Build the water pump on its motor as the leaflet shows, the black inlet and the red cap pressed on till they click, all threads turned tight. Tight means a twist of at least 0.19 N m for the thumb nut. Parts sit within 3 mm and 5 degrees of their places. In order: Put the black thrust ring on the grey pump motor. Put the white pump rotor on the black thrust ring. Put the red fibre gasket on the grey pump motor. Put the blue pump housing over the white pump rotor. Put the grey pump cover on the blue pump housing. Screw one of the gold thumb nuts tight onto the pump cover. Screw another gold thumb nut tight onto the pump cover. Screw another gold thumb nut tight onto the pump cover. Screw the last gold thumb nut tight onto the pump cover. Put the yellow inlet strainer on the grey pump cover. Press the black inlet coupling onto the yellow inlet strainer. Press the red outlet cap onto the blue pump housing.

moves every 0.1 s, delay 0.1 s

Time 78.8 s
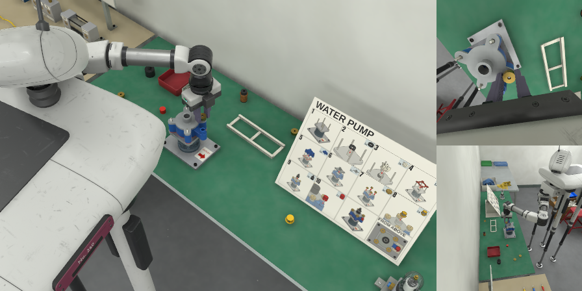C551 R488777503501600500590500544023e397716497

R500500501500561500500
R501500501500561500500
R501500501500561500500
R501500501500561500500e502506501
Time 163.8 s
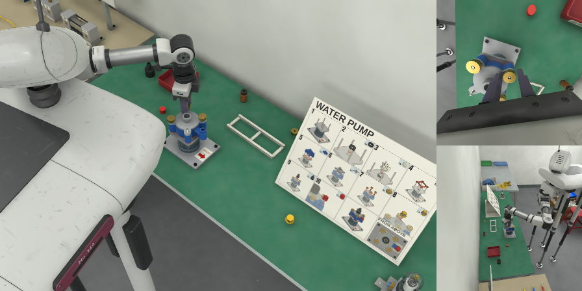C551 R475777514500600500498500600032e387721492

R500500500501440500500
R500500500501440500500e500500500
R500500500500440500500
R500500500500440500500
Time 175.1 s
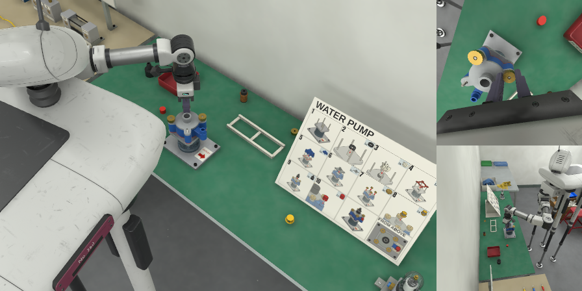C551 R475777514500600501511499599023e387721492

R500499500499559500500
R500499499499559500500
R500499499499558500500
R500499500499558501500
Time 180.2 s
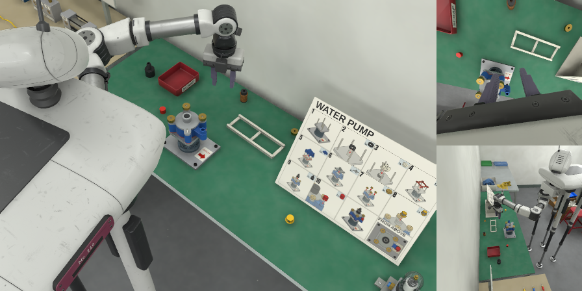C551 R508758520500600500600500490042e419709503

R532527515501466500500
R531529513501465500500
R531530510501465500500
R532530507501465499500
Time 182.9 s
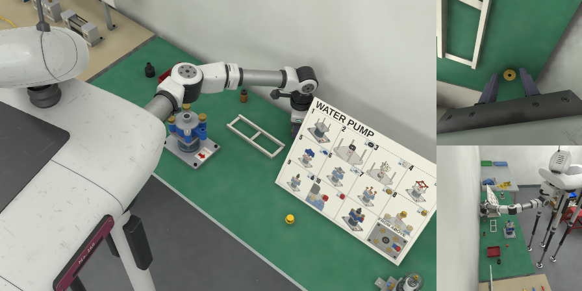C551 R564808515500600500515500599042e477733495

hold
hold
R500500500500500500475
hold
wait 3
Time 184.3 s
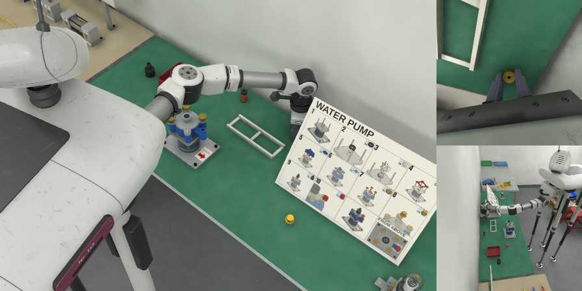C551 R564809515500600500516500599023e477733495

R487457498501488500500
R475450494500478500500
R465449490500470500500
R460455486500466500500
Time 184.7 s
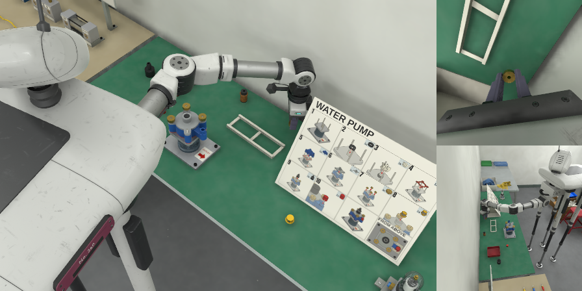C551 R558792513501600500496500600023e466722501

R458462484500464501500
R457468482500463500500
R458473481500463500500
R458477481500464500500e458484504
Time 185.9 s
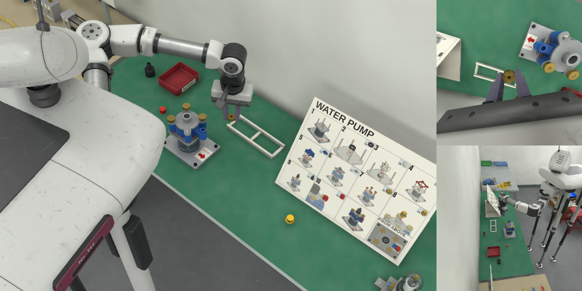C551 R505767493501600500400501505023e412700500

R441502492500466501500
R443506495500470501500e443496474
R455509497499478500500
R471511499500487500500
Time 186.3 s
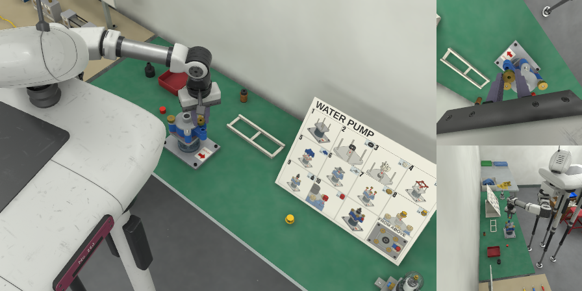C551 R482769490500600500408500462023e390698490

R487508500500494500500
R496504501
hold
hold
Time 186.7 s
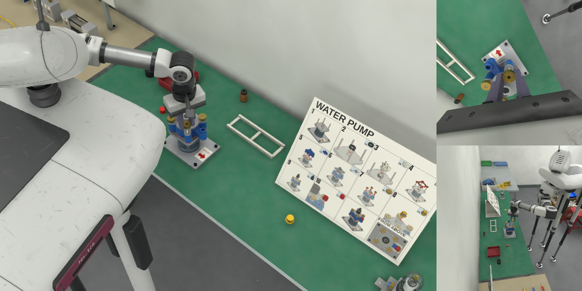C551 R477771490500600500411500454023e387699488

hold
R500503500
R500506500
R500508500
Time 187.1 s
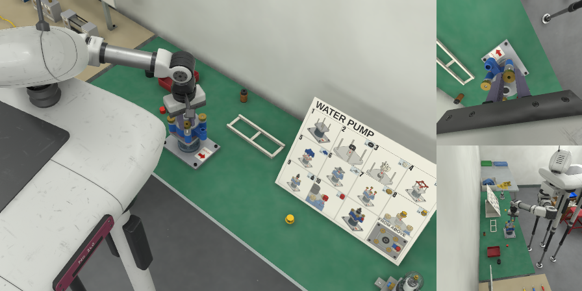C551 R477772490500600500411500454023e387699488

R500508500
R500508500
R500508500
R500506500
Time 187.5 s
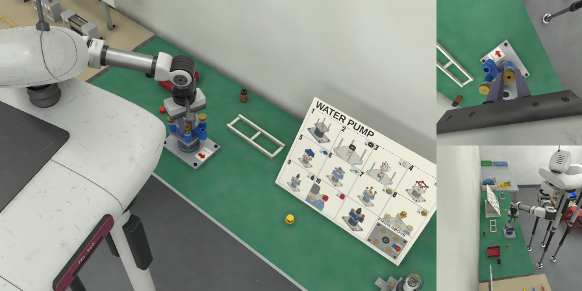C551 R477776490500600500411500454023e388701489

R500505500
hold
hold
R500502500500521500500
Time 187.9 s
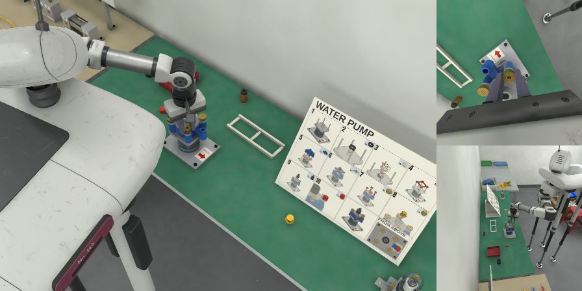C551 R477776490500600500411500454023e388701489

R500502500499543500500
R500502500499556500500
R500502500500557500500e499512502
R500502500500557500500
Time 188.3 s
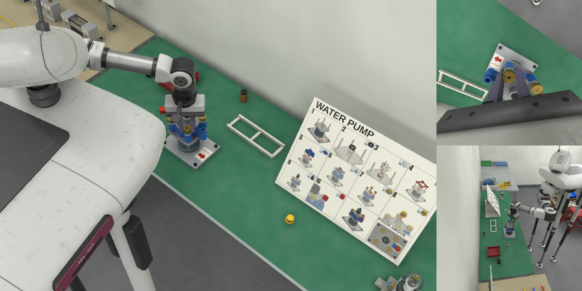C551 R477776490500600500400500508023e387703489

R500502500499557500500
R500502500499557500500
R500502500500557500500e501512502
R500502500500557500500
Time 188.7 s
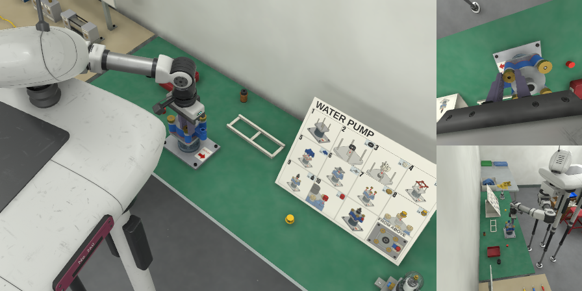C551 R477776490500600500442500581023e387708490

R500502500499557500500
R500502500499557500500
R500502500499557500500
R500502500500557500500
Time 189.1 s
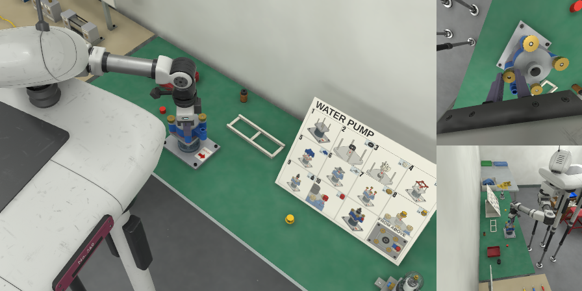C551 R477776490500600500515500599023e386711491

R500502500500557500500e500510501
R500502500499557500500
R500502500499557501500
R500502500500557500500
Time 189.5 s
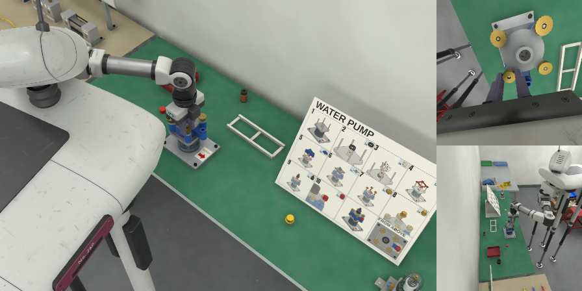C551 R477776490500600500580500560023e386714491

R500502500500557500500
R501502500499557500500
R501502500499557500500e502511502
R501502500499557500500
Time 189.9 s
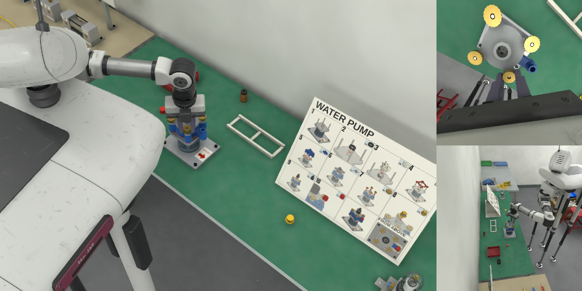C551 R477776490500600500599500487023e386717491

R501502500500557500500
R501502500500557500500
R501502500499557500500
R501501500499557500500e500508500
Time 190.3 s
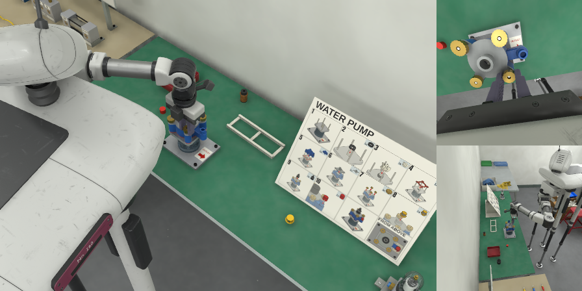C551 R477777490500600500570500428023e386718491

R501502500499554500510
R501502500499536500509
R501501500500516500500
hold
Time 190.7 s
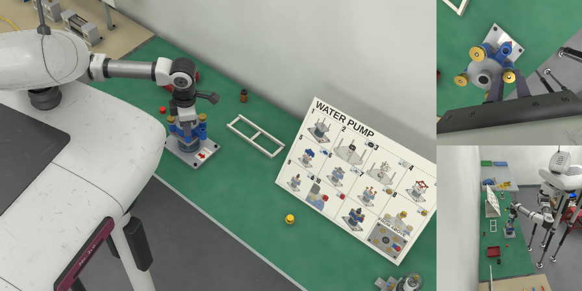C551 R477777490499600500516500401033e387720492

hold
hold
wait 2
R500500500500477500500
R500500500500454500500
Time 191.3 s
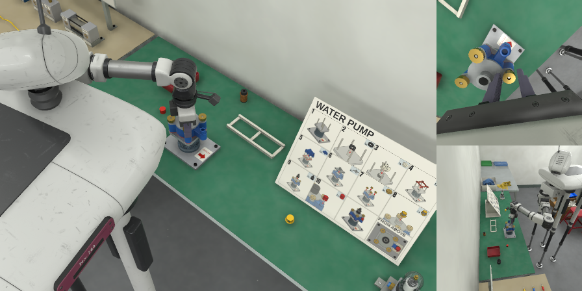C551 R477777490500600500517500401032e386720491

R500500500500440500500
R500501500501439500500
R500501500501439500500
R500500500501440500500
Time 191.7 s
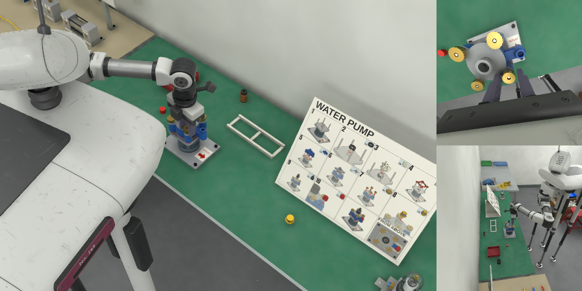C551 R477777490500600500583500444032e386717491

R500499500500440499500
R500500500500439500500
R500500500500439500500
R500500500501439500500e500493499
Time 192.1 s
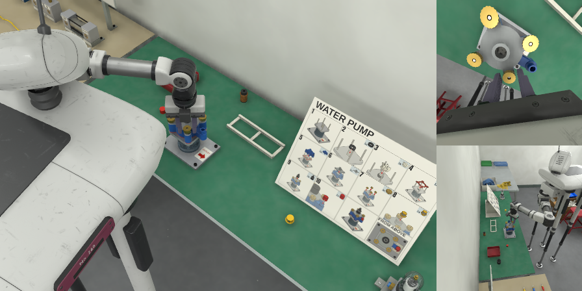C551 R477777490500600500599500513032e386714491

R500500500501439500500
R500500500501439500500
R500500500500439500500
R500500500500440500500
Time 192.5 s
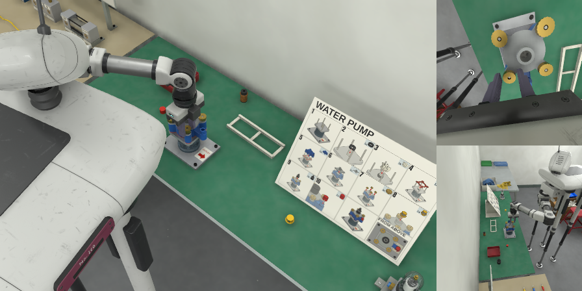C551 R477777490500600500548500588032e387710490

R500500500500440500500
R500500500501439500500
R500500500501439500500
R500500501501439500500
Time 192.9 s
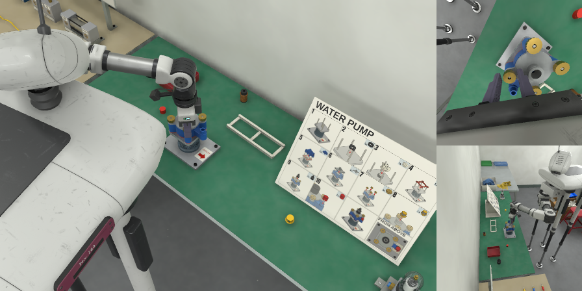C551 R477777490500600500478500597032e387707490

R500500500500439500500e500491498
R500500500500439500500
R500500500501439500500
R500500500501440500500
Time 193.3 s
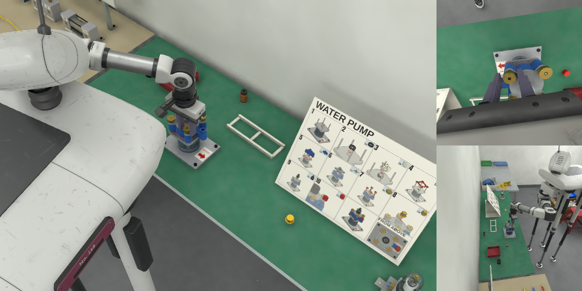C551 R477777490500600500413500549032e388702489

R500500500501440500500
R500500500500444500486
R500500500500462500500
hold
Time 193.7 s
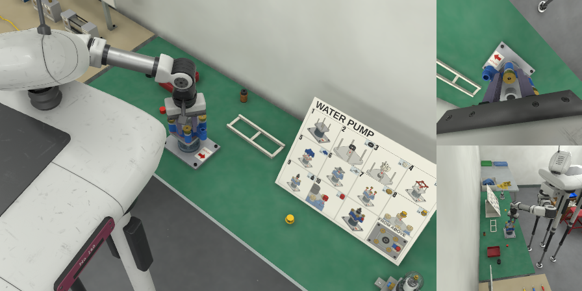C551 R477777490500600500407500463032e389696487

R500500500500497500500
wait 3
R500500500500500500493
R500500500500500500504
hold
hold
R500500500500523500500e498509502
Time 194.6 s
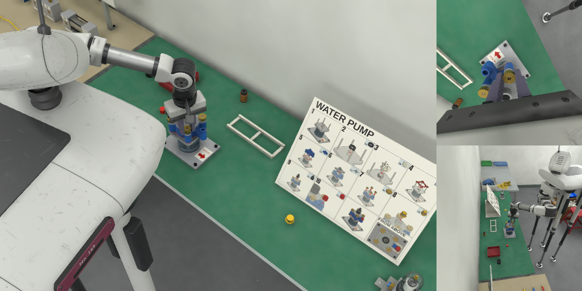C551 R477777490500600500410500456023e389695487

R500500500500546500500
R500500500499560500500
R500500500499560500500
R500500500499561500500
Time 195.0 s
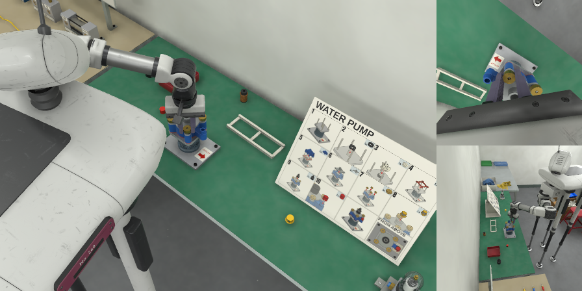C551 R477777490500600500400500505023e388699488

R501500500500561500500
R501500500499561500500
R501500500499561500500
R500500500499561500500e499516503
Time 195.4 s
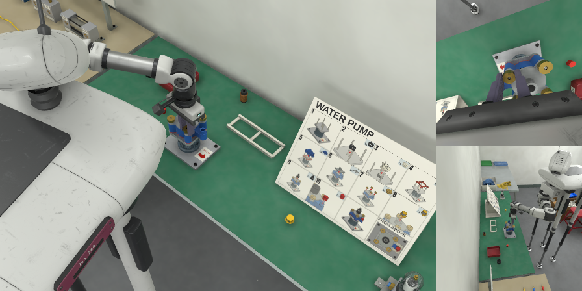C551 R477777490500600500445500583023e387705490

R501500500499561499500
R501500500499560499500
R501500500499560500500
R501500500499561500500
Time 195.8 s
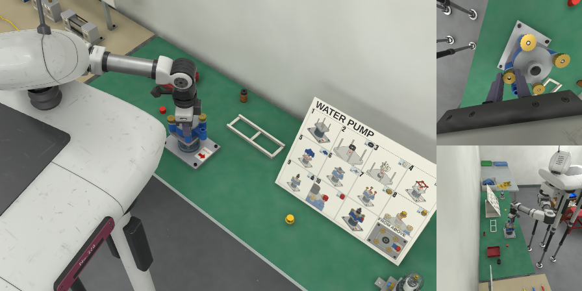C551 R477777490500600500524500597023e387710490

R501500500499561500500
R501500500499561500500
R501500500499561500500
R501500500499561500500
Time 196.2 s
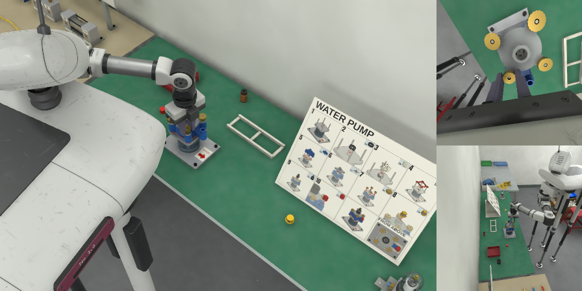C551 R477777490500600501588500547023e386714491

R501500500499561500500e501512502
R501499500499561500500
R501499500499561500500
R501499500499561500500
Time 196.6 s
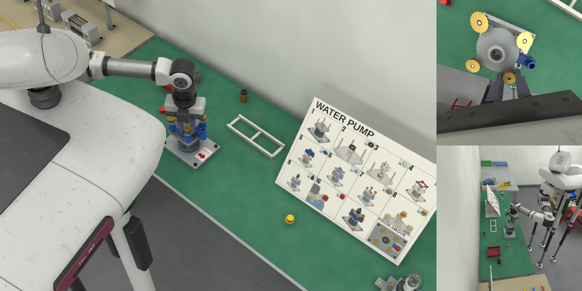C551 R477777490500600500597500476023e386717491

R501499500499561500500
R501499500499561500500
R501499500500557500510e500509501
R501499500500537499509
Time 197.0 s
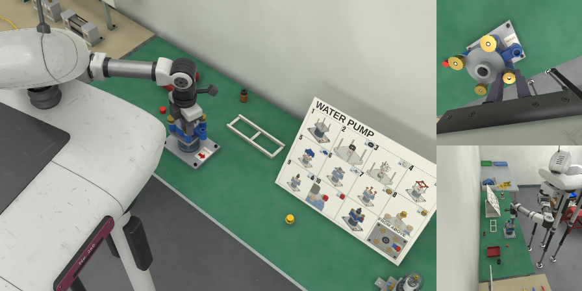C551 R477777490500600500547500412023e386719491

R501499500500516499500
hold
hold
hold
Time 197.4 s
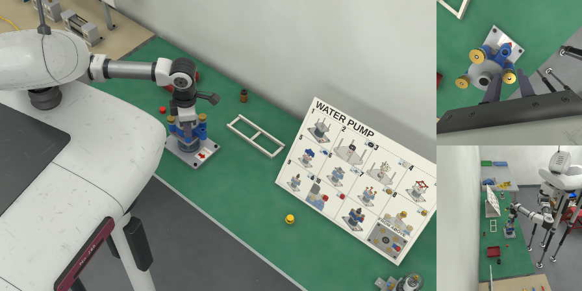C551 R477777490500600500516500401032e386721491

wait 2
R500500500500477500500
R500500500500454500500
R500500500500440500500
R500500500500439500500
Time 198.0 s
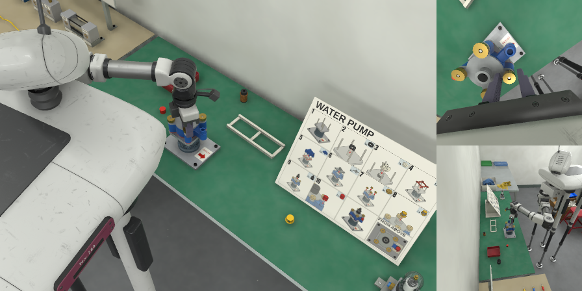C551 R477777490500600500543500410032e386720491

R500500500500439500500
R500500500500439500500
R500500500500439500500
R500500500501439500500
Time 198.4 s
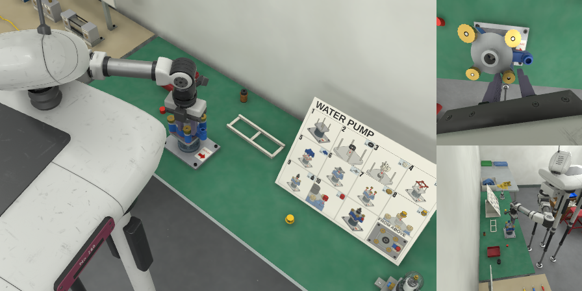C551 R477777490500600500596500472032e386717491

R499500500501439501500
R500500500500440500500
R500500500500440500500
R500500500500439500500
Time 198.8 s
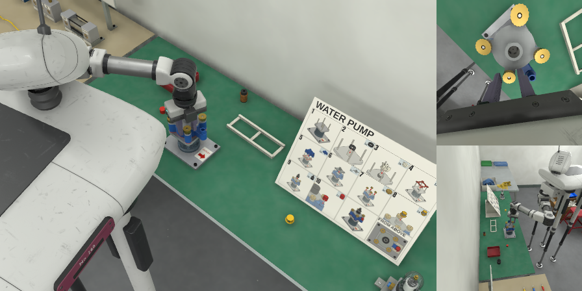C551 R477777490500600500585500552032e387713491

R500500500501439500500e500493499
R500500500501439500500
R500500500501439500500
R500500500500439500500
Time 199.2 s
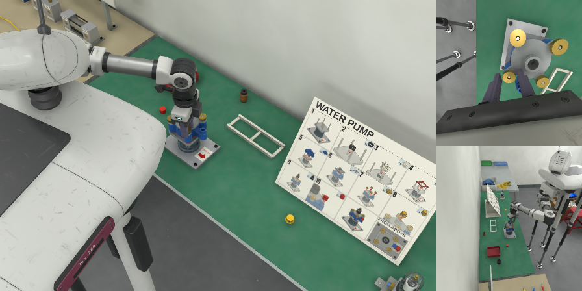C551 R477777490500600500519500598032e387710490

R500500500500440500500
R500500500501439500500
R500500500501439500500
R500500500501439500500
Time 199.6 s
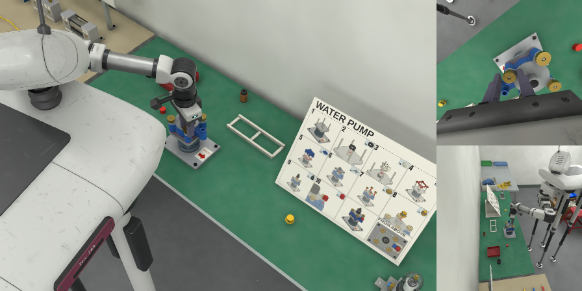C551 R477777490500600500432500573032e388704489

R500500500500440500500
R500500500500440500500
R500500500501439500500e502490498
R500499500501439500500
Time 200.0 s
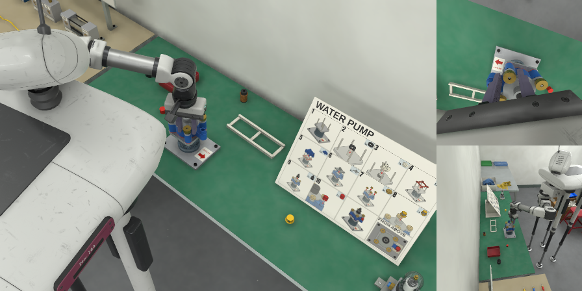C551 R477777490500600500400500510032e388700489

R500500500501440500500e499497499
R500500500500444500485e499505501
R500500500500462500500
R500500500500483500500
